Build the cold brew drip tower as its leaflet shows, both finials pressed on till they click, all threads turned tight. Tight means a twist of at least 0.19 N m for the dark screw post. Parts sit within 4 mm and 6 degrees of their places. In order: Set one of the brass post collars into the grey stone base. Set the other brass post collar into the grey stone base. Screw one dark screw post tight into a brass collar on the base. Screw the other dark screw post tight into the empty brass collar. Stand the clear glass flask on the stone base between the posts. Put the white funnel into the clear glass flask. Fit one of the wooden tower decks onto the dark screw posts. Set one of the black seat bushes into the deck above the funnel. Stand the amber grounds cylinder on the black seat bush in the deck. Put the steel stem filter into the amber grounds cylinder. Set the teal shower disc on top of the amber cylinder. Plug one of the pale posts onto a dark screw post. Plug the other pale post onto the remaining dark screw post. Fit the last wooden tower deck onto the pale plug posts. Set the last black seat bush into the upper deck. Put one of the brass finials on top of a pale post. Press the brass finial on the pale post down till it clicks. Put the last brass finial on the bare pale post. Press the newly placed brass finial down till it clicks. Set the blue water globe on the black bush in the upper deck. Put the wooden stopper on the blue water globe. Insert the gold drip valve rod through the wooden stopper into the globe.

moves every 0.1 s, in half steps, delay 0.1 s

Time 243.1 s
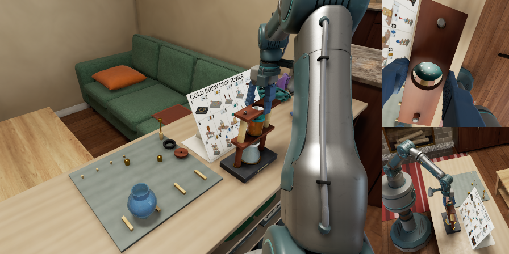C534 R565614441507600493567490427059e549513357

hold
hold
R501500496
R501498496499500498511
hold
hold
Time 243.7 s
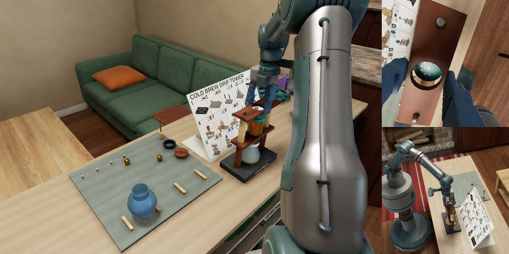C534 R565614441507599493567490426068e549513357

hold
hold
hold
R501492496
R500488494501500502500
R500476494
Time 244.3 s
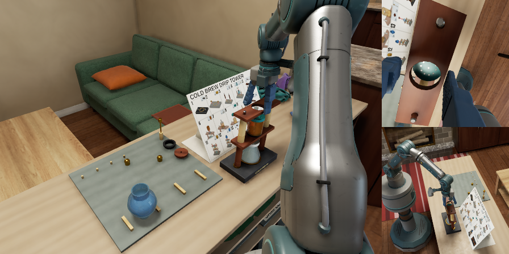C534 R565614441508599493567489427070e549513357

R499468496
R499460498
R499462498
R499474498
R499490496
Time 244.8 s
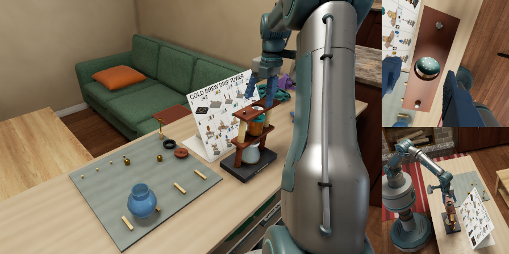C534 R565606440507600493567490426070e549511355

hold
hold
B500499500
B502490500
B505476500
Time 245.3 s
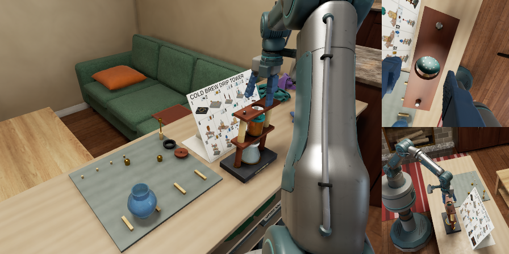C534 R565606440507599493567490426070e549510355

B508465500
B508463500
B506473500
hold
hold
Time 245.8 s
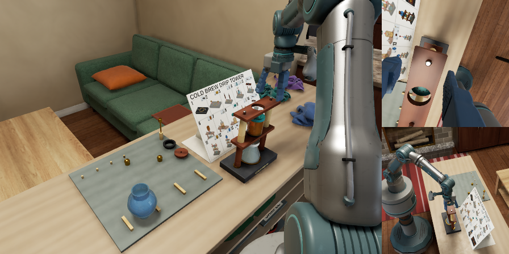C534 R577606451507599492567490426070e560511365

hold
hold
hold
hold
hold
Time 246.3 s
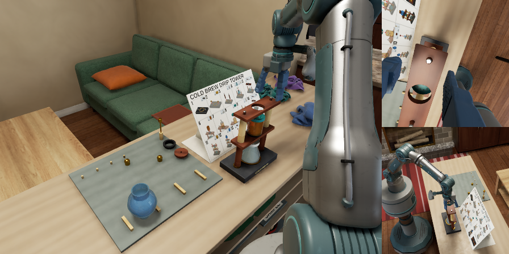C534 R576606450507599493567490426070e560511365

hold
hold
hold
R487488498500504500500
R469480501500510500504
R433482508500522500500
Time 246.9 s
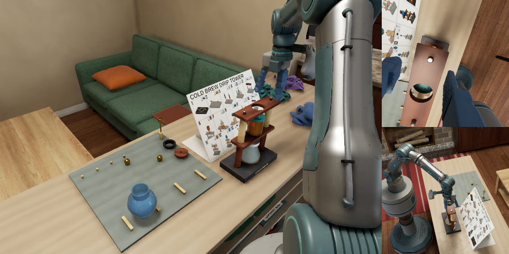C534 R576605450507599493566490426070e560510365

R404492514500534500500
R381500516500544500500
R374500519500552500500
R371500517498560501500
R371498517498566501500
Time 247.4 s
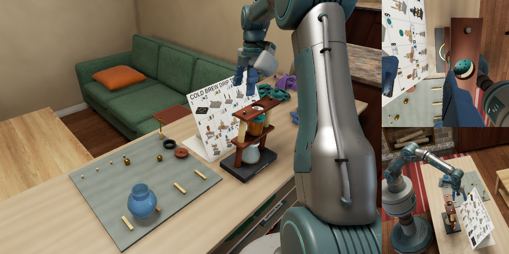C534 R548604456505599490535489407074e550513368

R371496517501570502500
R370494520501572502500
R370492520501576502500
R370490520499578503500
R370488520499578504500
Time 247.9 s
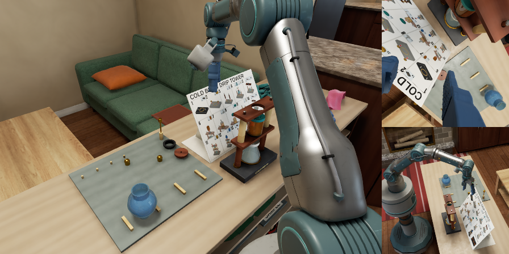C534 R515603462498599489472489405074e537522376

R372486519501578504500
R372488519501576502500
R372496519501576502500
R376520520501572502500
R388546518501568504500
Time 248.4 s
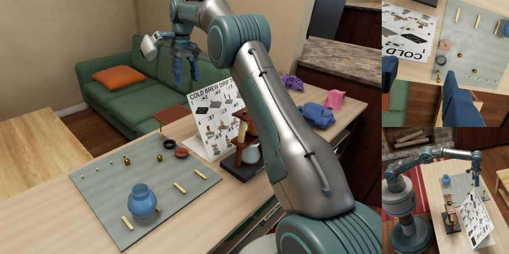C534 R483602468491599492418488443074e523536382

R414580514501564504500
R442604510501560504500
R470620505501552502500
R489626504503544501500
R500628500503530501500
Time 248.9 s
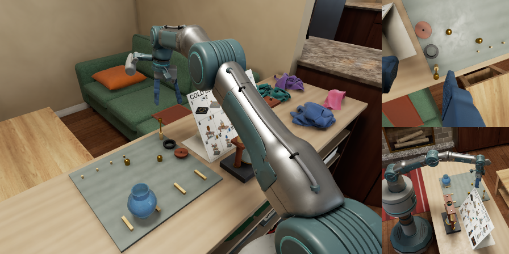C534 R466626472488599498401488491074e513550386

R503628497503516501500
R504624499
R502616499
R502600499
R503582497
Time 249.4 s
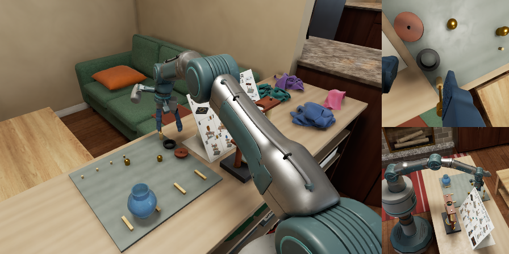C534 R465658472487599500401487502074e511559389

R503558497
R501540497
R501518497
hold
hold
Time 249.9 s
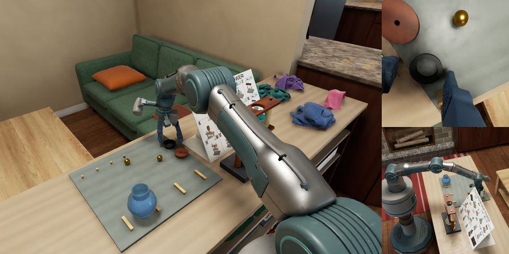C534 R466670472487599500401487502074e510568391

R501496497
R501498497500502500500
R501504497
R503512495
R503520495
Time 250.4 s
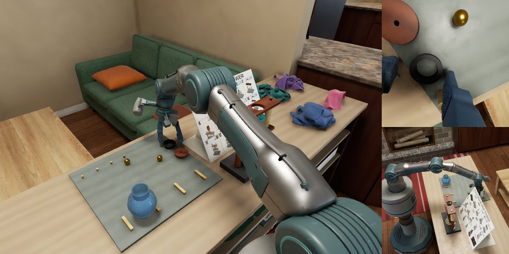C534 R466671472487599500401487502074e511568391

R503522495
R503516495
hold
R503498497500500500478
hold
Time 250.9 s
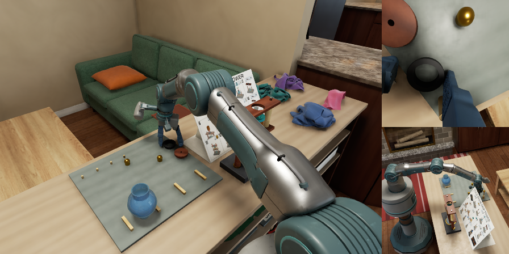C534 R466675471487599500401487502074e510570392

R504498499
hold
R503496497
hold
R501496497500500500492
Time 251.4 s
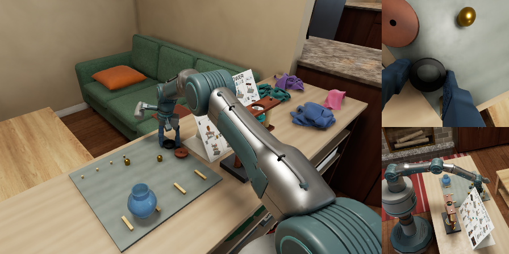C534 R467675471487599500401487502056e511570392

R501498497
hold
R501496497500500500504
R501494497
R501476496
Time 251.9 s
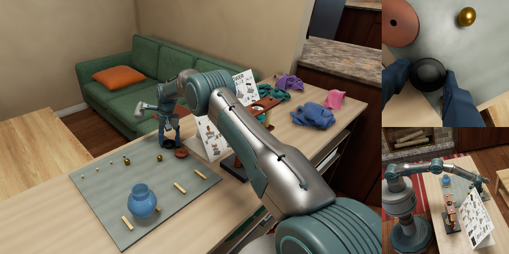C534 R467675471487599500401487502056e511570392

R501450496
R505416494500504500500
R508394491498508501500
R512378486496514501500
R517374480496518499500
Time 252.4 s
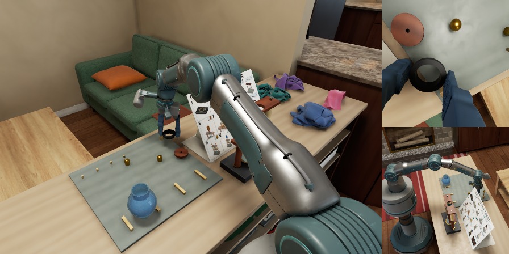C534 R467660471487599500401487505056e512559389

R523374474496520499500
R533378466494522500500
R547386456492524500500
R560394450492526502500
R577408451492528502500
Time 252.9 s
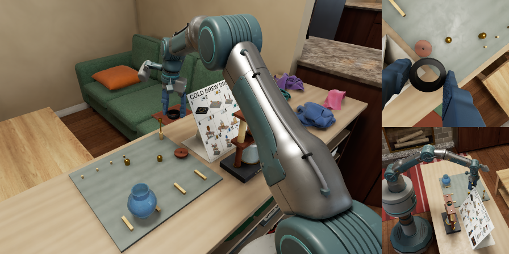C534 R476627463486599498404487526056e518536380

R594420458492528502500
R606434469492528500500
R614442477492530500500
R618450482492530502500
R622456487492528502500
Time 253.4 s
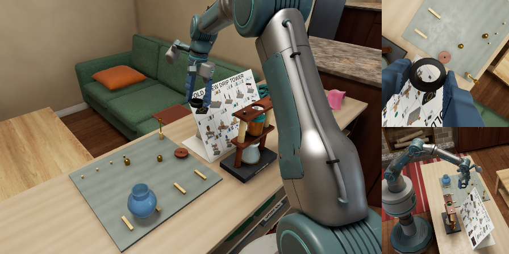C534 R500609454483598497415487551056e533516369

R625462492494526502500
R624466495494524502500
R624468495497524503500
R622470495496522501500
R618472496496518501500
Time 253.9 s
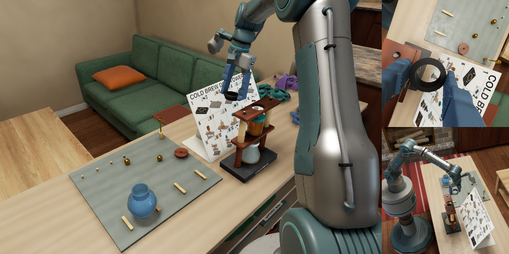C534 R532600452478598497429486569056e548509363

R608480497496514501500
R583504497498510501500
R553528496
R524538497
R508534498
